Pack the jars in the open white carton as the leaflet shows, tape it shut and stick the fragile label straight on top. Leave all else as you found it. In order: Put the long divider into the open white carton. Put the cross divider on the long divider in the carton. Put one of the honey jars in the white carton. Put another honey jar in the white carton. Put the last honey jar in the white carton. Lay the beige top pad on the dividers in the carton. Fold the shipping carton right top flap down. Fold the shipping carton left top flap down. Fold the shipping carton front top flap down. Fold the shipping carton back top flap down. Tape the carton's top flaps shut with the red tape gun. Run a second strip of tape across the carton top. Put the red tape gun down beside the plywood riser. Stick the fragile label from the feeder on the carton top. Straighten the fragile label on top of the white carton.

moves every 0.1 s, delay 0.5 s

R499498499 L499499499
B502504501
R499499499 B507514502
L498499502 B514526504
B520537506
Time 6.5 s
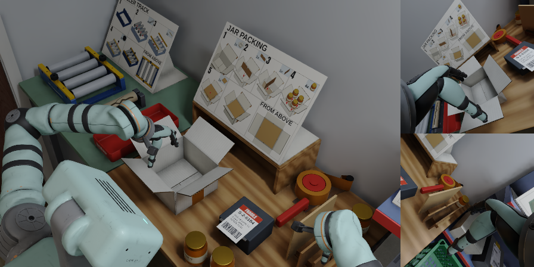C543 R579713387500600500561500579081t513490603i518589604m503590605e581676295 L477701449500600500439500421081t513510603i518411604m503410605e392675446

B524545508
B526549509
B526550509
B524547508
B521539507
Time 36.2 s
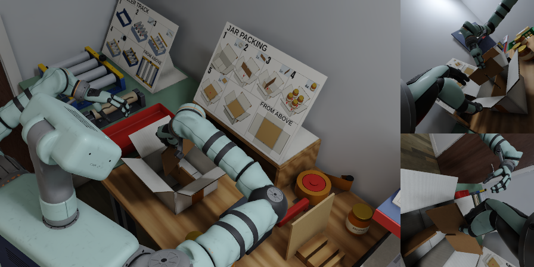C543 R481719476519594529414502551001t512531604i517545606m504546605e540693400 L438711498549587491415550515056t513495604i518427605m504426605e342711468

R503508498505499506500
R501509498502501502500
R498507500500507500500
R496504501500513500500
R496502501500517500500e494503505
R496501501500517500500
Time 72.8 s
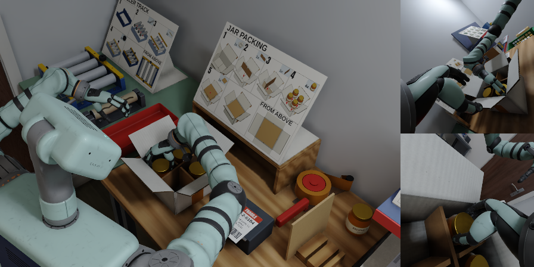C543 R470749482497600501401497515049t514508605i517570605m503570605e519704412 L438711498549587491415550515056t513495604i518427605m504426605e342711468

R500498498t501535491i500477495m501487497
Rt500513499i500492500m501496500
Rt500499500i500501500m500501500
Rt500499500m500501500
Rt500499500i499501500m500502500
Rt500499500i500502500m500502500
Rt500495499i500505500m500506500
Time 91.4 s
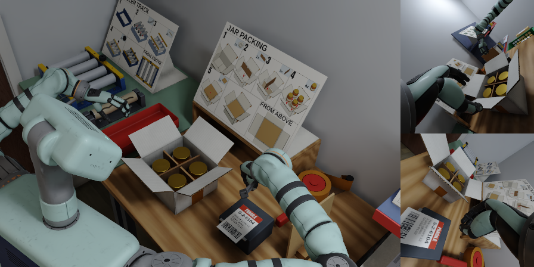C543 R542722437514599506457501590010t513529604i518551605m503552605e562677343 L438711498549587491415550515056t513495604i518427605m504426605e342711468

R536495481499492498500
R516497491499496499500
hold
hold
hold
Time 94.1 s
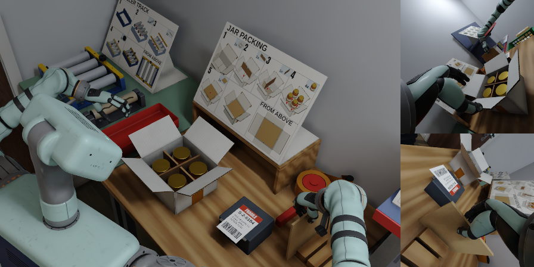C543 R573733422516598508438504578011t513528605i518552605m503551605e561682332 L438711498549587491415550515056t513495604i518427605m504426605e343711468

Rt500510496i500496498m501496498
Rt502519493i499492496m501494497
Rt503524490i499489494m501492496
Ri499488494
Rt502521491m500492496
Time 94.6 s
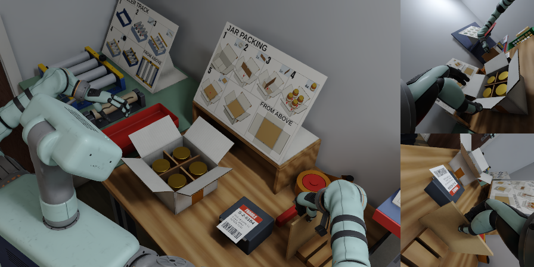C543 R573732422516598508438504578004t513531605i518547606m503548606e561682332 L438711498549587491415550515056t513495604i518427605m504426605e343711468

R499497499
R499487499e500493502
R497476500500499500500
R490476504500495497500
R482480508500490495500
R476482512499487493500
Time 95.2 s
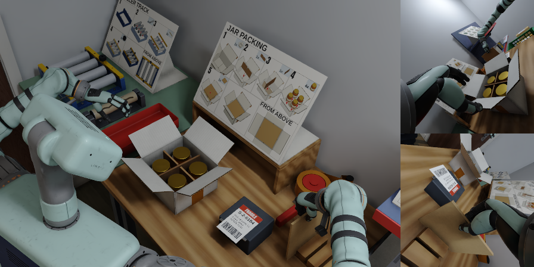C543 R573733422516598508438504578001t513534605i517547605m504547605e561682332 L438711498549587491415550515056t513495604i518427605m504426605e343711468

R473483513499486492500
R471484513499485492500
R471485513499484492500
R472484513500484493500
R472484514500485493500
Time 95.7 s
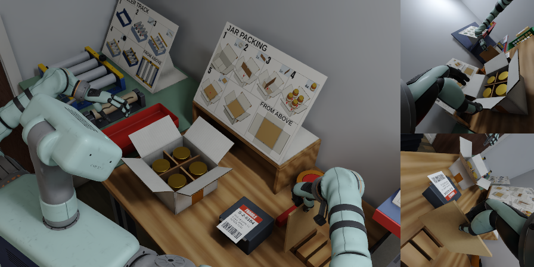C543 R567722424520598510430507572001t513534605i517547605m504547605e562677335 L438711498549587491415550515056t513495604i518427605m504426605e343711468

R472485513499485492500
R472485513499485492500
R472485513499485493500
R472485513500484492500
R472485513500484492500
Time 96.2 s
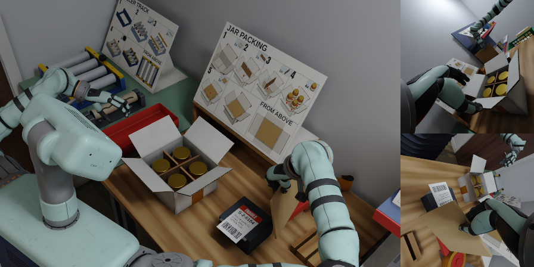C543 R552714433531594516415520548000t513534605i517547605m504547605e562676346 L438711498549587491415550515056t513495604i518427605m504426605e343711468

R472484512499485492500e492487529
R473484512499485492500
R473485512500485493500
R473485512500485493500
R473485512499485492500
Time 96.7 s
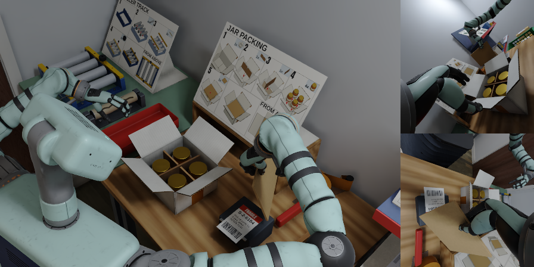C543 R537706441540588525409535521000t513534605i517547605m504547605e560673361 L438711498549587491415550515056t513495604i518427605m504426605e342711468

R472486513499485492500
R472489513500485492500
R471494513500486493500
R469499514500486493500
R468505515500487493500
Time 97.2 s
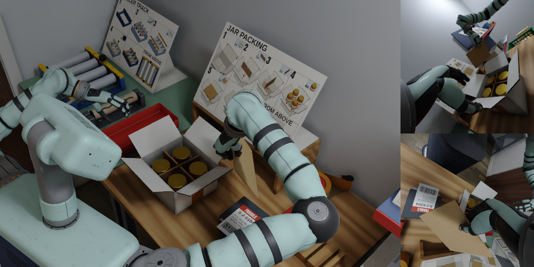C543 R522698449544583536413549494000t513534605i517547605m504547605e554666377 L438711498549587491415550515056t513495604i518427605m504426605e342711468

R466511516500488494500
R464517517500489495500
R463521518500489495500
R463523518501490495500
R465522517501490495500
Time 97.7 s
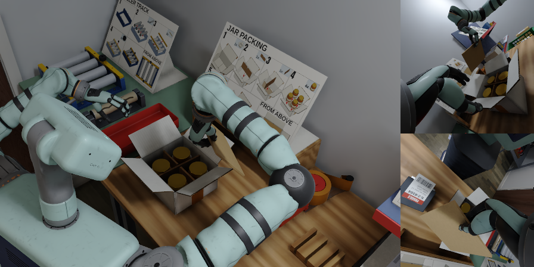C543 R506696458544577547426561470000t513534605i517547605m504547605e544662393 L438711498549587491415550515056t513495604i518427605m504426605e342711468

R479513509
R493503501
hold
R502498498
R501499499500499500500t503521491m500492496
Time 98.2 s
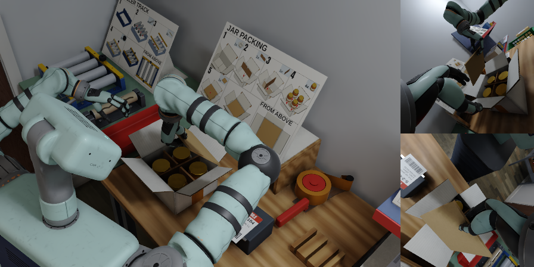C543 R485707469542573555441567456000t513534605i517547605m504547605e528668409 L438711498549587491415550515056t513495604i518427605m504426605e342711468

R501503499501497498500
R501507498503496497500
R500512497503497497500
R500515496503499496500
R499516496504500495500
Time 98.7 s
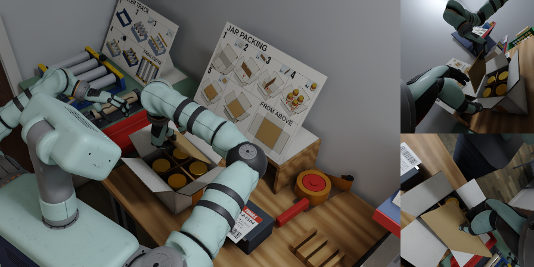C543 R482709471541572556443568454000t513534605i517547605m504547605e527669410 L438711498549587491415550515056t513495604i518427605m504426605e343711468

R497516496504500495500
R496515496505500494500
R496514495506500493500
R496514494506500493500
R496514494507500493500
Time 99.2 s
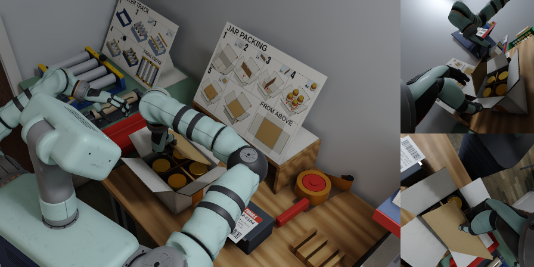C543 R482716471543566561450574455000t513534605i517547605m503546605e528673410 L438711498549587491415550515056t513495604i518427605m504426605e342711468

R496514494507500492500
R496513495506500493500
R497507496503500496500
hold
hold
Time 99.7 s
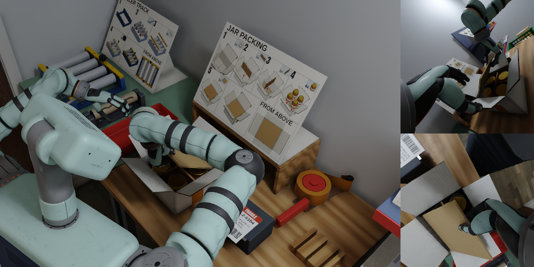C543 R480725469550554568460584463000t514534605i517547605m503546605e526677412 L438711498549587491415550515056t513495604i518427605m504426605e343711468

hold
hold
hold
hold
R501499498
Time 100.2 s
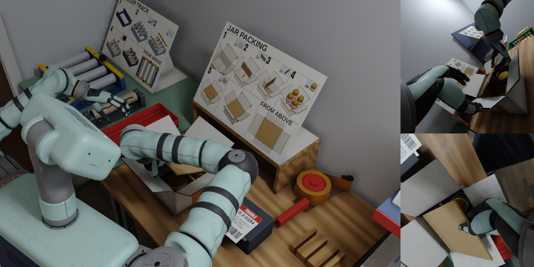C543 R479729468554544571467589469000t514534605i517547605m503546605e524678413 L438711498549587491415550515056t513495604i518427605m504426605e343711468

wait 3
R501501499496500505500t501511496i500494498m500496499
R502505499492500510500t501500500i500499500m500499500
R503507500490500512500t500499500i500501500m500501500
R503507500490500513500t500498500i500501499m500502499
R502506499490500513500t500498499i500502499m500502499
R502506499490499512500t500498500i500502500m500503500
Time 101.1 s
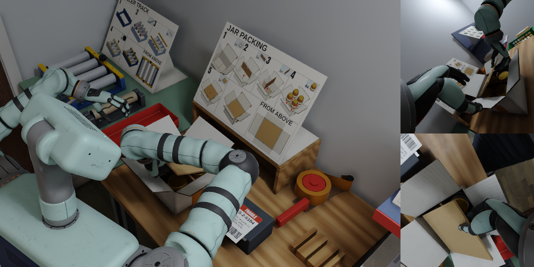C543 R479729468554546571466589468000t514534605i517547605m503546605e525679412 L438711498549587491415550515056t513495604i518427605m504426605e343711468

R499504497492500510500t500490500i500509501m500508500
R495499494494500508500t499486500i500511501m501511500
R490492489496500505500t499490500i500508500m501508500e499501501
R485484486t499496500i500502500
R487475488
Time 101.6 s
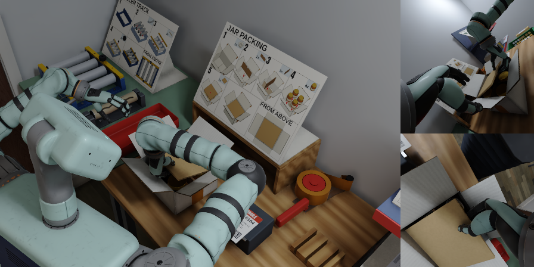C543 R480734468540570559447571453006t514531605i517550605m503549605e529685410 L438711498549587491415550515056t513495604i518427605m504426605e343711468

R492470492m500499500
R497479495
R500492498
hold
hold
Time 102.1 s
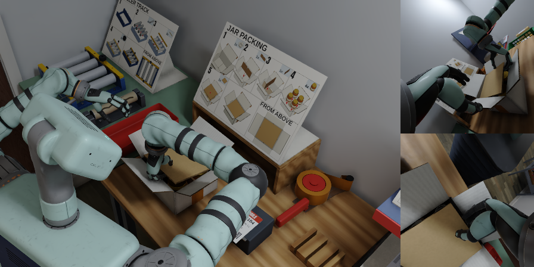C543 R474731463533578553441561447028t513519605i517559605m504559605e529682410 L438711498549587491415550515056t513495604i518427605m504426605e342711468

hold
R500494498e499495499 L500494498e501497500
R500488498e497487497 L500488497e502491500
R500482498e496479496 L499481497e503486499
R500477497e495475495 L499477497e503482499
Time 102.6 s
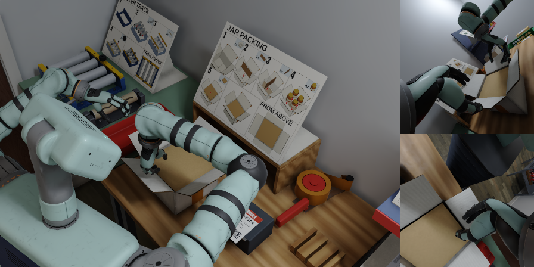C543 R473724462533578553441561447027t512519605i517559606m504558605e528678410 L438711498549587491415550515056t513495604i518427605m504426605e343711468

R500473498501500500500e495473495 L500473498e503478500
R500475499e495475495 L501474499e503478500
R501477499e495478496 L501477499e503480499
R501478499e496479496 L501479499e503481498
R500478498e495478496 L500477499e502480499
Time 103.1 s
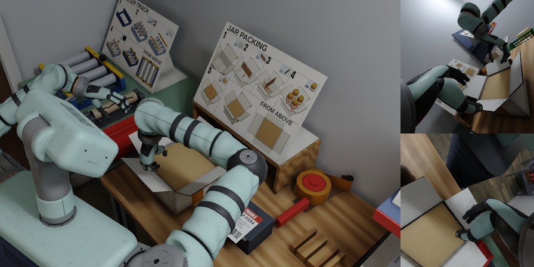C543 R473718462533578553441561447027t512519605i517559606m504558605e527669408 L438705498549587491415550515056t513495604i518427605m504426605e343704467

R500480498e496480497 L500478498e502481499
R500480498e496482497 L500480498e502482499
R501480499e496481498 L501480498e502482499
R501482499e496482498 L501482499e502483499
R500483498e496484498 L500483499e502483499
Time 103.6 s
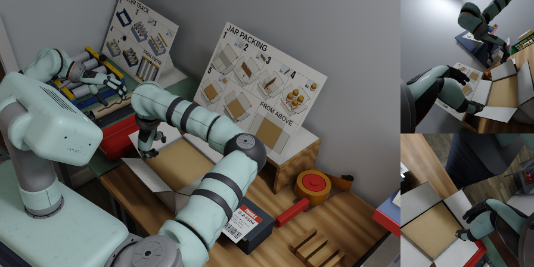C543 R473705462533578554441561448027t512519605i517559606m504558605e525655406 L438692498549587491415550515056t513495604i518427605m504426605e344692467

R500481498e497483498 L500481498e502482499
R501480499500500500500e497482499 L500480498e502482499
R501480499e497482499 L501480499e503482499
R500483498e497483499 L501483499e503482499
R500489498e498488499 L501488499e502486498
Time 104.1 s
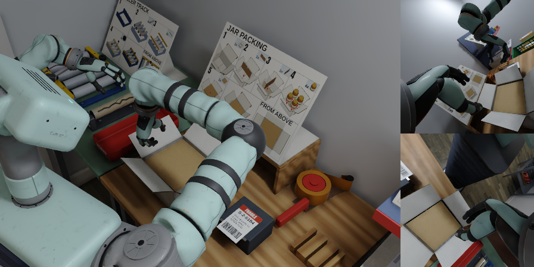C543 R473695462533578554441561448027t512519605i517559606m504558605e523645404 L438681498549586491415550515056t513495604i518427605m504426605e345682466

hold
R501498499 L500499498
hold
hold
R500497498500500500500
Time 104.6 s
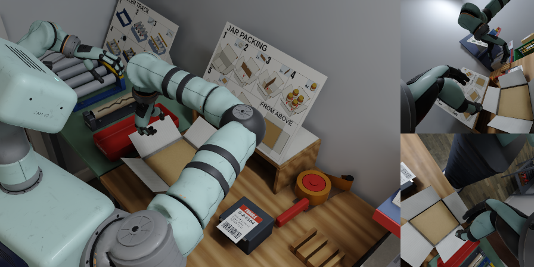C543 R473685462533578554441561448027t512519605i517559606m504558605e522635403 L438672498549587491415550515056t513495604i518427605m504426605e345672465

B501501501
B507505510
B517514527
B527523542
B532527548
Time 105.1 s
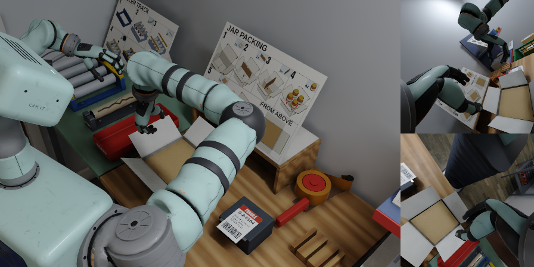C543 R473685462533578554441561447027t512519605i517559606m504558605e522635403 L438672498549587491415550515056t513495604i518427605m504426605e345672465

B529525544
B520517530
B508507513
hold
hold
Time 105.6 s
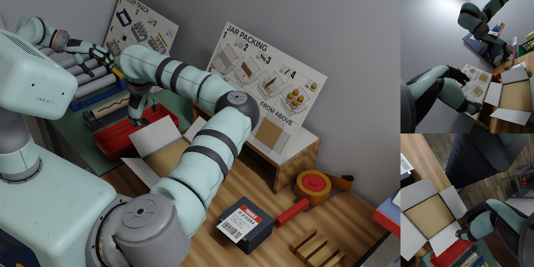C543 R463685475527577557446561443027t512519605i517559606m504558605e516635427 L425671507550587497414550507056t513495604i518427605m504426605e333672468

hold
hold
hold
hold
hold
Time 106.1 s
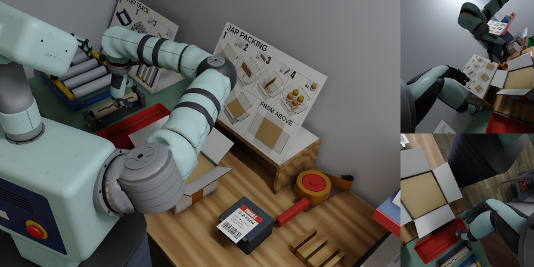C543 R453685488524578559451561438027t512519605i517559606m504558605e513635438 L412672517550587500413550501056t513495604i518427605m504426605e326672469

hold
hold
R520504486501503505500t500506500i500495500m500496500 L514511491502507503500
R538511480502505510500t500507500i500494500m500495500 L524527492503514506500
R546513478502506511500i500494500m500495500 L530531492503516507500
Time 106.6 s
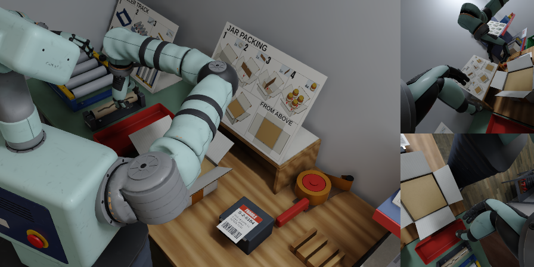C543 R453686490524578558451561438027t512519605i517559606m504558605e511635438 L412673520550586499414550500056t513495604i518427605m504426605e327672470

R547513477502506511500t500506500i500494500m500495500 L530530490503515507500
R545513476502506511500t500506500i500494500m500495500 L528529488503515506500
R543512474502507511500m500495500 L526529487504516506500
R542511473502507511500t501511497i500492498m500496499 L526529487504516507500
R543512474502506511500t500501500i500499500m500498500 L527529487504515507500
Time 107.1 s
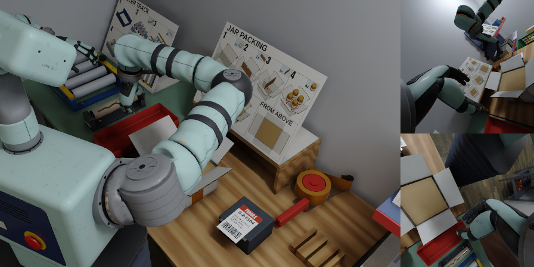C543 R463688482519578559442558442018t513524605i517554606m504555605e529641429 L419680515545589496412545514056t513495604i518427605m504426605e335676474

R544513476502506511500t500499500i500501500 L528529488504515507500
R544513477502506510500 L528530489503516507500
R544512476502506510500 L528530489503516507500
R543512476502506511500 L527530489504515506500
R541514477502506511500 L527529488504515506500
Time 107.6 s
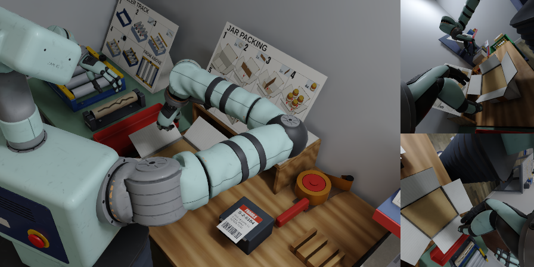C543 R487696470509579561424545453000t513534604i517545605m504548605e551652400 L434698509531595489416532543056t513495604i518427605m504426605e351680480

R537516478502506511500 L525527488504514506500
R531522482502506510500 L514516493503508504500
R523529486502506510500 L503503497
R513536491502506510500 L498499500501500500500
R506542496502507510500
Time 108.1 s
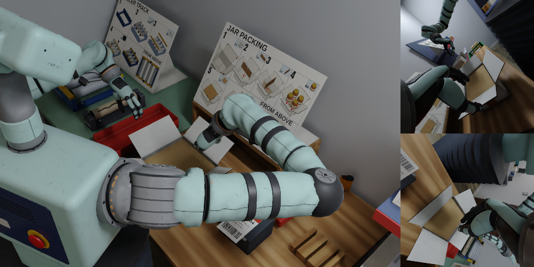C543 R512703457500577564411529464004t513531605i517548605m504548605e558655370 L449716503515598488430519569056t513495604i518427605m504426605e373682483

R502546498503507510500
R500544499503506510500
R499527499501504506500
R498508499 L499498499
hold
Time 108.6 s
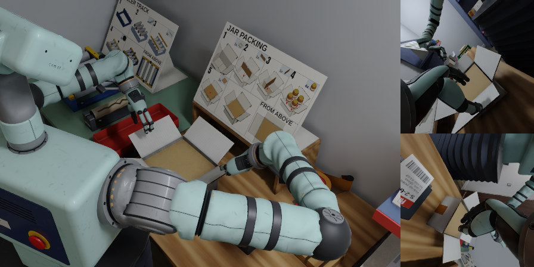C543 R525720449492574567403511476004t513531605i517548605m504548605e555666358 L455722501509599490437513576056t513495604i518427605m504426605e379683483

hold
hold
hold
R498498500
R497498501 L499499500
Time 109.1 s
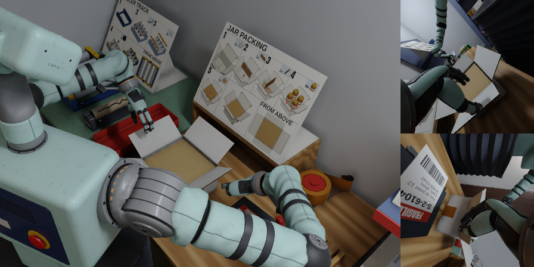C543 R526735449488571570401500484004t513531605i517548605m504548605e551677356 L455722501509599490437513576056t513495604i518427605m504426605e379682483

hold
hold
R490494510e502499511 L498512499
R481490521e502500520 L499525499
R478489524e500502522 L504522494
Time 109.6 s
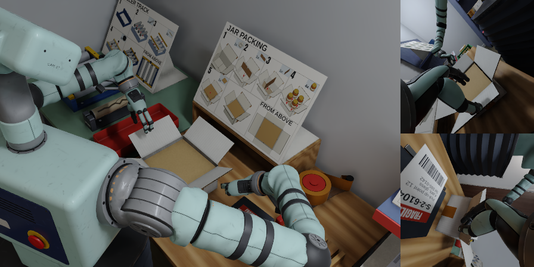C543 R525735449489571570401500484004t513531605i517548605m504548605e551677357 L455722501509599490437513576056t513495604i518427605m504426605e379682483

R478488525e499502523 L509512488
R478488524e499502524 L512498483
R478489523e498502524 L515487480
R478492524m500502500e496504526 L517486477t500498501
R478496524e494506527 L518490475500501500500t500497501
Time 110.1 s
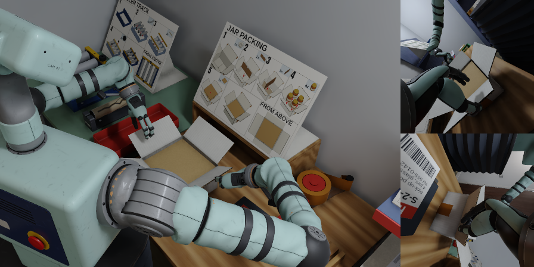C543 R519732457489571570401500484004t513531605i517548605m504547605e552677363 L456730500509599490437514576057t513496604i518427605m504426605e382686481

R479503523e491509526 L519496475501501501500
R480510521m499502501e489512524 L520501475502500502500t500496501
R484515517m499503502e488513520 L519506475502500502500
R487518514m500501501 L517512477503500502500t500495500
R490519511m500499500 L515517480503500502500t500495500
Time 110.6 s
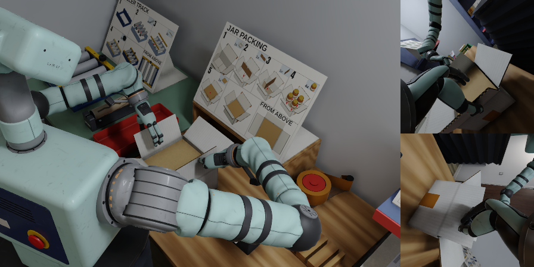C543 R508729471488571570401500484004t513531605i517548605m504547604e550679377 L465727489509599490437513577058t513497604i518427605m504426605e384687480

R493517509500501500500i501504502 L512521484503500502500t501494500
R499502507496506500500i501505502 L509522488504500503500t501492500
R505486505491512501500 L505521492504500503500t501492500
R508478504489514502500i500504501 L502513495t501492500
R508477504489514502500i500501500
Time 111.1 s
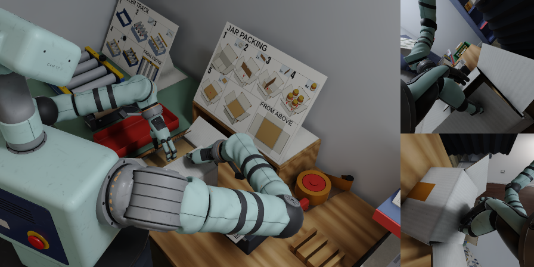C543 R500737480488571570401500483003t513531605i517544604m503549606e543686387 L475732477504600496437506577060t512499605i518427605m504426605e392690476

R508479505489514501500i500499499
R510482506489514501500 L498501500t500496500m500497501
R512486507488514502500
R512490508488514502500 Lt500498500m500496501
R514492509489514501500e500482514
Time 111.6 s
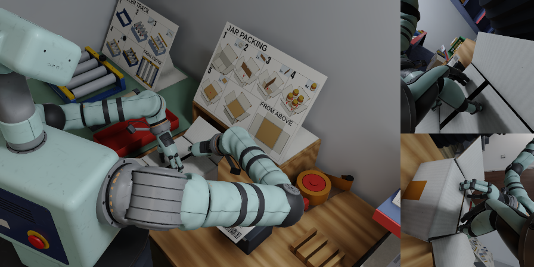C543 R503732483499581559400496504005t513531605i518550606m503548605e547678391 L478740474500600500437500577053t513493604i518427605m504429605e396692473

R515494509489515501500e499483515 Lt500499500
R515494509489515501500 Lm500496501
R515494510489514502500 Lt499500500
R515494510489514502500
R515495510489514501500 Lt499501500m500496500
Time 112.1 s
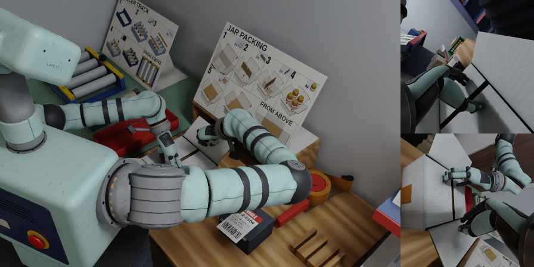C543 R510726487510592539405497531004t513531605i518548605m503548605e549667398 L478740474500600500437500577053t513492604i518427605m504428605e396693473

R515495510489514501500
R515494510489514501500 Lt499501500
R515495509489514501500 Lt499502500
R514496509490514501500
R513502508491512500500
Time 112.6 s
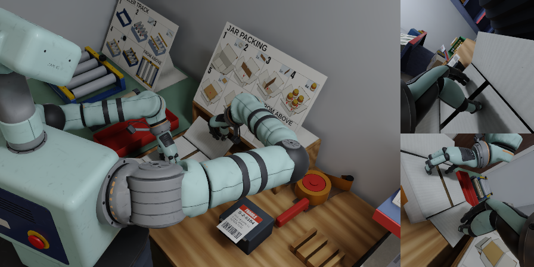C543 R519725492514598514418504556004t513531605i518548605m503548605e546660406 L478740474500600500437500577054t513493604i518427605m504426605e396693473

R510510506493509500500 Lt499502500m499498500
R504522503
R497527498499501500500 Lt499503500m499499500
R487510489 Lm500499501
R478489482e516484486 Lm500500501
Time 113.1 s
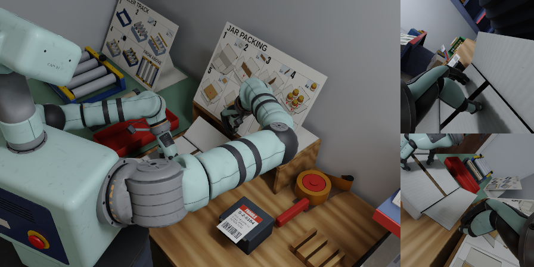C543 R528724496512599490434515574004t513531605i518548605m503548605e541658415 L478740474500600500437500577055t513494604i518427605m504425605e396693473

R473482477
R469485474500500500500 Lt500502500
R467492473
R468500473
R471512476
